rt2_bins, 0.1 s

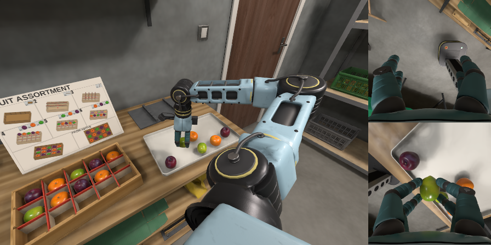R 306 -480 107, 0 0 -100, 39 -92 0, 24, tips 19 -20 130, 19 19 130, -19 21 130, -19 -22 131. L 320 384 297, 0 0 -100, 0 -100 0, 112, tips 19 66 131, 19 -66 131, -19 -66 131, -19 66 131. Base. Head -62 38. Camera 90 -77 556, 37 -70 -61, -89 -46 0

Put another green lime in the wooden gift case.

0 140 139 128 128 127 142 234 128 128 128 128 128 128 128 128 128 128 128 128 128 128 128 128 128 128 0 128 128 128 128 128 128 128 128 128 128 128 128 128 128 128 128 128
